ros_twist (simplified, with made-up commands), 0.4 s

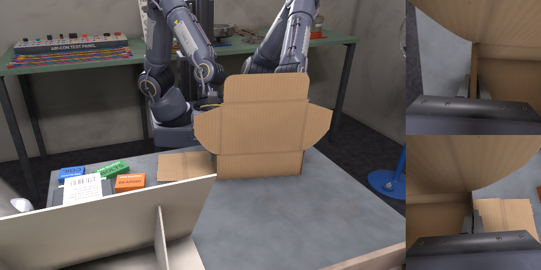R 527 -99 44, 52 -7 -85, -11 -99 1, 2. L 544 120 21, 47 -9 -88, -17 -98 1, 16. Base. Camera 1225 -288 495, -86 20 -47, 22 97 -1

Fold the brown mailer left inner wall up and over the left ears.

right_twist: {linear: {x: 0.002, y: 0.000, z: -0.001}, angular: {x: 0.00, y: 0.00, z: 0.00}}
right_gripper: {position: 0.000}
left_twist: {linear: {x: -0.072, y: 0.012, z: 0.012}, angular: {x: -0.04, y: -0.19, z: 0.02}}
left_gripper: {position: 0.013}
cmd_vel: {linear: {x: 0.000, y: 0.000}, angular: {z: 0.000}}
